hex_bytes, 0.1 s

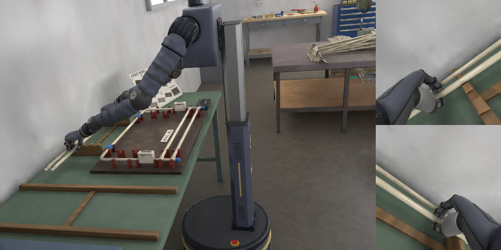R -582 691 1908, -33 94 7, -92 -34 20, 9, tips 15 34 125, 24 58 126, 7 59 125, -10 41 57, -21 40 52. L -662 691 1536, -33 94 7, 92 34 -20, 9, tips 15 -33 124, 24 -57 126, 7 -58 125, -10 -40 58, -21 -40 53. Base. Camera 1562, -4 37 93, 99 11 0

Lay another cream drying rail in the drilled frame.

8027FB7F5800800800FFF80080080080080080080080080080280C7F08008008007FF7FB7FC800800800FFF800800800800800800800800800800800800800800800800800800
